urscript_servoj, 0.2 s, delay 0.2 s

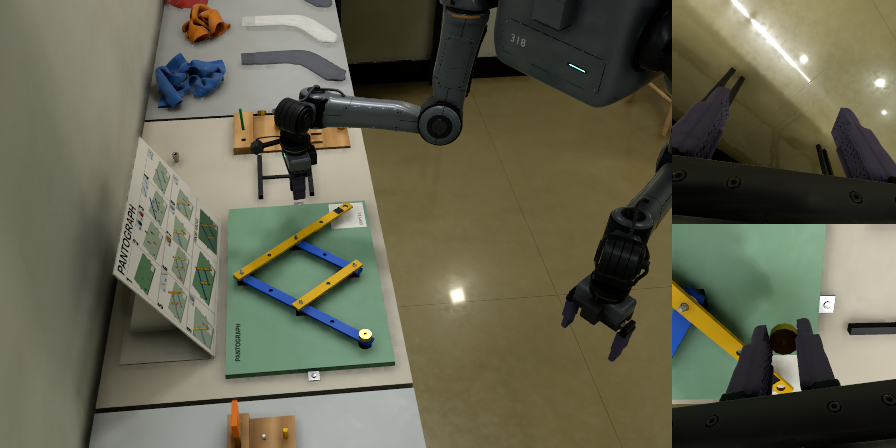R joints 10 -9 51 96 -67 -105 -138, 372 -417 99, 0 0 -100, -43 -90 0, 25. L joints -31 -3 9 130 14 -99 -23, 242 308 128, 0 0 -100, 0 100 0, 94. Torso joints 537. Base. Camera 1176 670 1220, -48 -56 -67, -76 65 0
servoj([0.1748, -0.1551, 0.8918, 1.6839, -1.1672, -1.8274, -2.4169]) # right
rq_move(188) # right
servoj([-0.5477, -0.0530, 0.1563, 2.2680, 0.2370, -1.7235, -0.3951]) # left
rq_move(0) # left
set_torso([0.537])
set_base([0.000, 0.000, 0.0000])

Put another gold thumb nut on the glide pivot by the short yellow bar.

servoj([0.2287, -0.1104, 0.6155, 1.5340, -1.1949, -1.8073, -2.5484]) # right
rq_move(255) # right
servoj([-0.5463, -0.0536, 0.1570, 2.2686, 0.2371, -1.7250, -0.3962]) # left
